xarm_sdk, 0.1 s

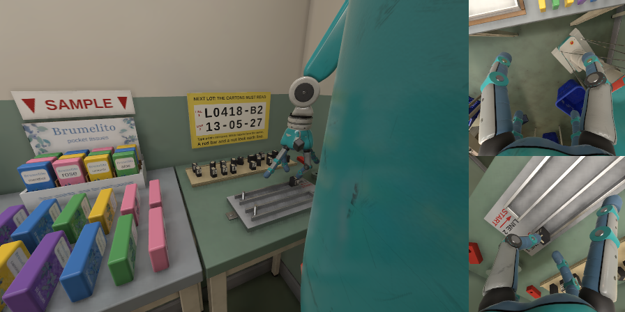R 207 -555 56, 0 0 -100, 85 -53 0, 29, tips 0 -21 123, 94 0 111, 0 21 123, -96 0 109. L 378 179 345, 0 0 -100, 0 -100 0, 126, tips 0 73 123, 73 0 123, 0 -73 123, -73 0 123. Base. Head -60 22. Camera 123 -80 284, 47 -80 -37, -86 -51 0
right.set_servo_cartesian([207.2, -555.1, 55.9, 179.9, -0.2, 57.9])
right.set_gripper_position(196)
right.move_thumb(0.0, -21.5, 123.2)
right.move_index(93.7, 0.0, 110.8)
right.move_middle(0.0, 21.0, 123.0)
right.move_ring(-96.3, 0.0, 108.5)
left.set_servo_cartesian([377.7, 179.4, 345.3, 180.0, 0.1, 0.0])
left.set_gripper_position(850)
left.move_thumb(0.0, 72.7, 123.1)
left.move_index(72.8, 0.0, 123.1)
left.move_middle(0.0, -72.8, 123.1)
left.move_ring(-72.8, 0.0, 123.1)
base.move(0.0, 0.0, 0.0)
head.move(-59.7, 21.8)

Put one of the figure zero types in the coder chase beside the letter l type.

right.set_servo_cartesian([235.9, -573.4, 56.6, 179.9, -0.2, 69.4])
right.set_gripper_position(195)
right.move_thumb(0.0, -21.7, 123.1)
right.move_index(96.5, 0.0, 108.2)
right.move_middle(0.0, 21.1, 123.0)
right.move_ring(-95.6, 0.0, 109.0)
left.set_servo_cartesian([377.9, 179.0, 345.3, 180.0, 0.2, 0.0])
base.move(-0.1, 0.0, 0.0)
